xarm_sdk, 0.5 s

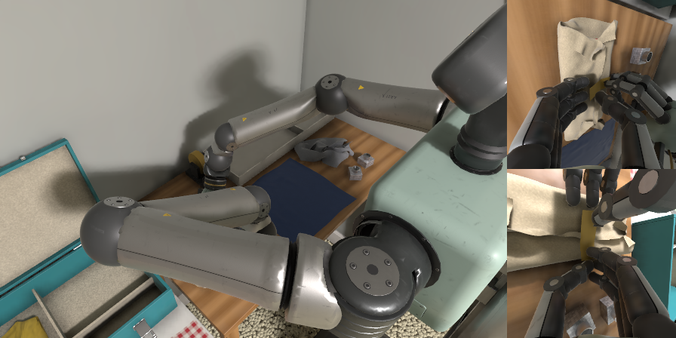R 536 171 32, -28 51 -82, 1 85 52, 0, tips 0 -5 144, 23 2 146, 0 8 148, -23 1 146. L 456 173 57, 55 0 -83, 83 -5 55, 10, tips 0 15 145, 23 -13 147, 0 -13 145, -23 -13 147. Base. Camera -5 495 886, 53 -50 -69, -70 -71 -3
right.set_servo_cartesian([536.3, 171.1, 32.0, 147.3, -14.1, -171.9])
right.set_gripper_position(0)
right.move_thumb(0.0, -5.0, 144.1)
right.move_index(23.0, 1.6, 145.6)
right.move_middle(0.0, 8.5, 147.7)
right.move_ring(-23.0, 0.6, 145.6)
left.set_servo_cartesian([456.1, 173.1, 57.2, 146.5, -1.6, 87.5])
left.set_gripper_position(65)
left.move_thumb(0.0, 14.7, 145.0)
left.move_index(23.0, -12.6, 146.6)
left.move_middle(0.0, -12.6, 144.6)
left.move_ring(-23.0, -12.6, 146.6)
base.move(0.0, 0.0, 0.0)

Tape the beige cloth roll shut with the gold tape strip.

right.set_servo_cartesian([536.2, 170.4, 28.3, 147.6, -13.9, -172.1])
right.move_thumb(0.0, -1.7, 142.8)
right.move_index(23.0, 0.3, 145.6)
right.move_middle(0.0, 2.2, 145.4)
left.set_servo_cartesian([440.3, 179.1, 62.2, 154.6, -1.2, 87.6])
left.set_gripper_position(130)
left.move_thumb(0.0, 20.0, 145.1)
left.move_index(23.0, -17.9, 146.7)
left.move_middle(0.0, -17.8, 146.4)
left.move_ring(-23.0, -17.9, 146.6)
base.move(0.1, 0.0, 0.0)
